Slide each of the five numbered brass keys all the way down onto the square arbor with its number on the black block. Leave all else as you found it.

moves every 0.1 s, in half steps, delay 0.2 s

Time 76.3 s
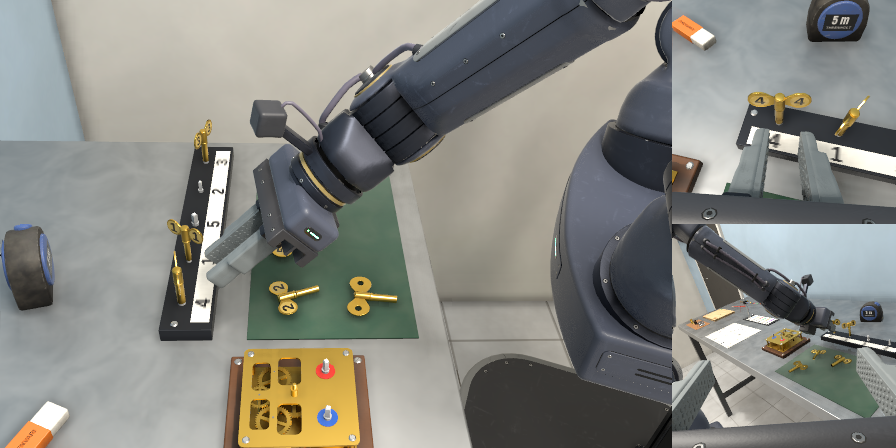C540 R564568443441507419421516559110e654510474 L476614365430570483480504598022e557515342

L518496524504506459500
L518498524502508460500
L517498522502508460500
L517498522504508459500
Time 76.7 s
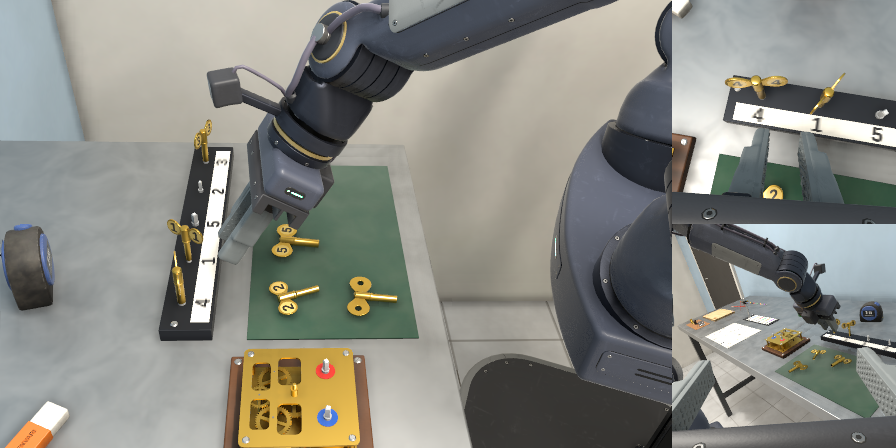C540 R564568443441507419421516559110e654510474 L479612371452587488486506599022e559515341

L517498522505506461500
L518498524503506462500
L517498522502508460500
L517498522502508460500
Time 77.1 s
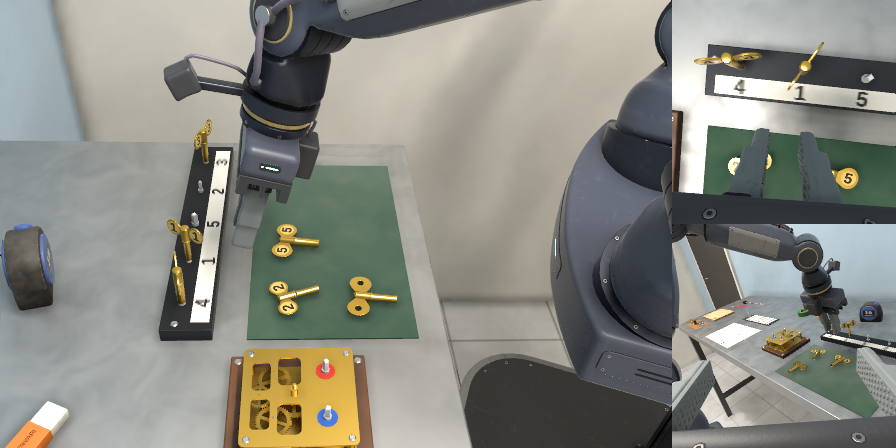C540 R564568443441507419421516559110e654510474 L482612376478597492494506600022e552518341

L517498522503506462500
L518498524503506462500
L518498524503506462500
L520500525502508460500
